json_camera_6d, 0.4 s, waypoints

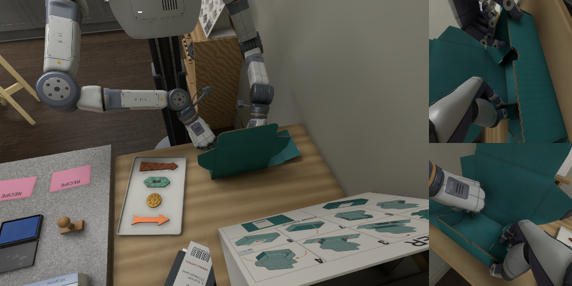R 3 4 850, 35 40 84, 44 73 -53, 30, tips 15 15 124, 15 77 126, 6 43 72, -10 40 63, -21 40 58. L 159 45 841, 39 82 42, 69 -56 45, 0, tips 16 -38 124, 17 -50 125, 6 -45 63, -10 -42 56, -22 -42 51. Base. Camera 747, 2 -59 -81
{"right": {"position": [0.003, 0.004, 0.850], "rotation": [0.828, -0.555, -0.079, 0.436, 0.727, -0.530], "gripper": 0.030, "thumb": [0.015, 0.015, 0.124], "index": [0.015, 0.077, 0.126], "middle": [0.006, 0.043, 0.072], "ring": [-0.010, 0.040, 0.063], "little": [-0.021, 0.040, 0.058]}, "left": {"position": [0.159, 0.045, 0.841], "rotation": [-0.608, -0.118, 0.785, 0.692, -0.563, 0.452], "gripper": 0.000, "thumb": [0.016, -0.038, 0.124], "index": [0.017, -0.050, 0.125], "middle": [0.006, -0.045, 0.063], "ring": [-0.010, -0.042, 0.056], "little": [-0.022, -0.042, 0.051]}, "base": [0.000, 0.000, 0.000]}

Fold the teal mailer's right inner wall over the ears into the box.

{"right": {"position": [-0.001, 0.012, 0.853], "rotation": [0.867, -0.497, -0.026, 0.418, 0.756, -0.504], "gripper": 0.032, "thumb": [0.015, 0.014, 0.124], "index": [0.016, 0.080, 0.126], "middle": [0.006, 0.043, 0.074], "ring": [-0.010, 0.040, 0.065], "little": [-0.021, 0.040, 0.059]}, "left": {"position": [0.159, 0.048, 0.845], "rotation": [-0.610, -0.125, 0.783, 0.693, -0.565, 0.449], "gripper": 0.000, "thumb": [0.021, -0.059, 0.115], "index": [0.020, -0.030, 0.116], "middle": [0.006, -0.044, 0.064], "ring": [-0.010, -0.043, 0.056], "little": [-0.021, -0.041, 0.051]}, "base": [0.000, 0.000, 0.000]}
